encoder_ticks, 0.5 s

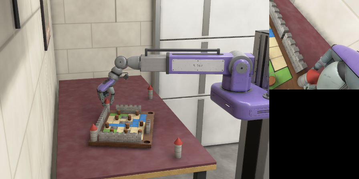R joints 20 89 113 19 -61 -37, 702 -167 71, -6 -1 -100, 98 20 -6, 9, tips 16 24 122, 16 64 122, 7 32 72, -8 29 66, -17 31 58. Torso joints 608. Base. Camera 910 1408 672, -21 -92 -32, -97 23 -1
2274,3062,113,2266,1353,1632,9,16,24,122,16,64,122,7,32,72,-8,29,66,-17,31,58,608,0,0,2048

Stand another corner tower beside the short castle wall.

2274,3063,113,2266,1352,1632,13,16,20,122,15,69,123,7,32,73,-8,29,65,-16,31,58,608,0,0,2048
